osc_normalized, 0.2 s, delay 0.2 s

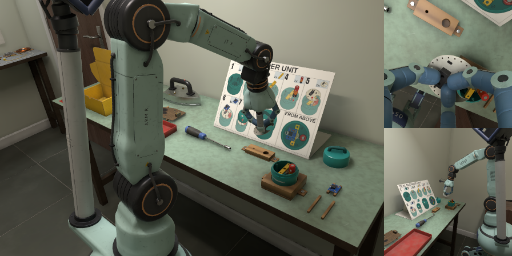R 391 -52 169, 22 2 -98, 0 -100 -2, 7, tips 0 -19 135, 7 4 132, -7 4 132. Base. Camera -364 -526 687, 60 63 -50, 68 -73 -10

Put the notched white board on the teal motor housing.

[-0.057, -0.184, -0.131, 0.061, 0.104, -0.003, 1.00, 0.000, 0.004, -0.007, 0.000, 0.000, 0.000, 0.000, 0.000, 0.000, 0.000, 0.000, 0.000]
